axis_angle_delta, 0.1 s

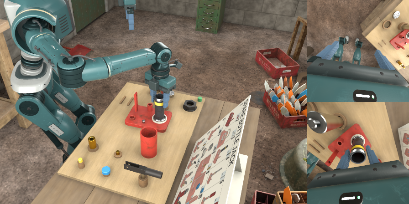R 479 -430 116, 0 -1 -100, 65 -76 1, 47. L 413 -54 287, 0 0 -100, 0 -100 0, 110. Base. Camera 296 -1338 828, 14 78 -61, 99 -17 0

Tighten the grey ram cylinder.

right position: 0.0 0.0 0.0; rotation: 0.00 0.00 1.00 24.5
base: 0.0 0.0 0.0
